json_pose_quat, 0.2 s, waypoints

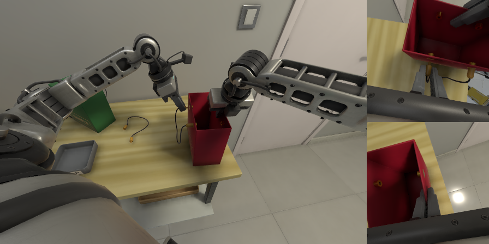R 487 144 159, 32 25 -91, 62 -79 0, 3. L 441 270 170, 26 -33 -91, -79 -62 0, 11. Base. Head 33 44. Camera 109 45 474, 61 40 -69, 55 -84 0
{"right": {"position": [0.487, 0.144, 0.159], "rotation": [0.069, -0.924, -0.320, -0.198], "gripper": 0.003}, "left": {"position": [0.441, 0.270, 0.170], "rotation": [0.093, 0.878, -0.427, 0.195], "gripper": 0.011}, "base": [0.000, 0.000, 0.000], "head": [0.579, 0.760]}

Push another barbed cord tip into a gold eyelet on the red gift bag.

{"right": {"position": [0.487, 0.145, 0.159], "rotation": [0.070, -0.924, -0.321, -0.198], "gripper": 0.000}, "left": {"position": [0.445, 0.266, 0.170], "gripper": 0.000}, "head": [0.578, 0.758]}
